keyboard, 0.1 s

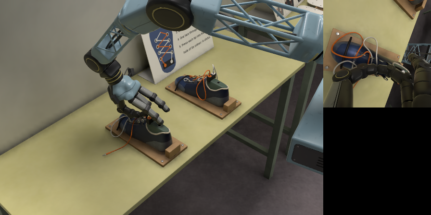R -92 990 1162, 44 90 -4, 82 -42 -38, 0, tips 0 -11 159, 30 94 177, 0 8 161, -30 93 177. Base. Camera 1087, -1 63 77, 100 2 0

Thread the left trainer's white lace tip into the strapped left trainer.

> a1 f1 s4
